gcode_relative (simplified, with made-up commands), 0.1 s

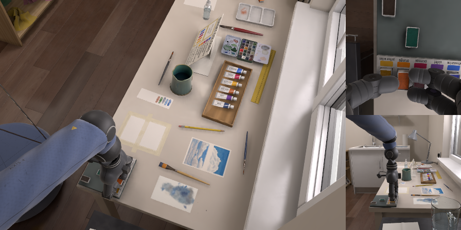R 702 -258 783, 1 1 -100, 27 96 1, 12, tips 0 -18 159, 15 17 161, -15 17 160. Base. Camera 864 -618 1823, 0 52 -85, 100 6 4

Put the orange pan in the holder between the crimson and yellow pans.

G91 G1 X0.6 Y-0.3 Z-1.0 A0.0 B0.0 C-0.3 S0.0
